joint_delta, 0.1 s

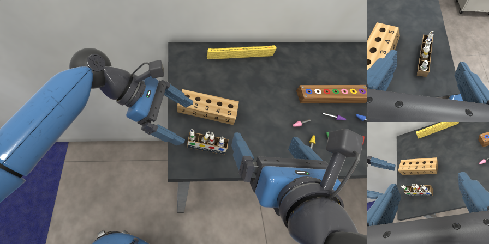R joints 1 -16 126 30 -63 152, 485 -128 234, 71 42 -57, 46 -88 -8, 94. L joints 1 3 88 52 -78 101, 510 52 123, 24 -76 -60, -95 -30 0, 94. Torso joints 831. Base. Camera 266 -73 607, 44 21 -87, 48 -88 3

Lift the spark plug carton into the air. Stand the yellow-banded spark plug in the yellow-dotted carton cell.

done
